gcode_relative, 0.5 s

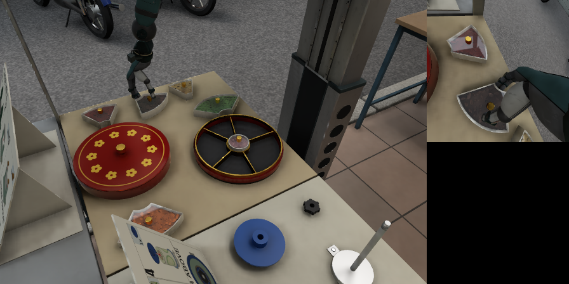R 523 -206 41, -15 45 -88, 48 -74 -46, 68, tips 15 6 124, 24 88 125, 7 89 125. Base. Camera 700 705 701, -31 -64 -70, -90 44 1

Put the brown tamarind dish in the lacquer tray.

G91 G1 X0.1 Y0.1 Z-6.8 A0.0 B0.0 C0.0 S56.5
M100 (thumb) -0.1 5.7 0.0
M100 (index) 0.0 -6.8 0.0
M100 (middle) 0.0 -6.7 0.0
